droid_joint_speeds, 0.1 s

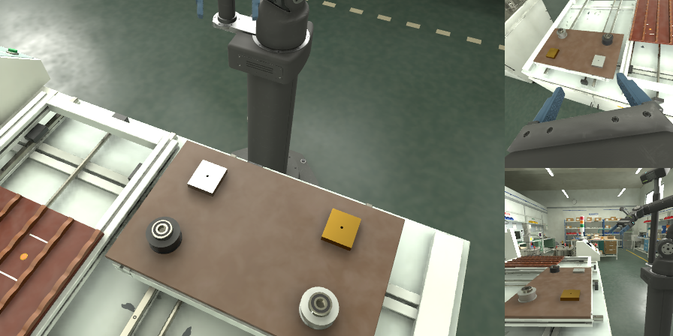R joints 113 -23 129 55 46 98, 22 -336 250, 33 -74 -58, -89 -45 8, 100. Camera 376 -1001 744, -24 54 -81, 91 41 0

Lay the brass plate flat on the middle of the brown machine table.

[-0.66, 0.54, -0.18, 0.02, -0.27, -0.14, 0.09]
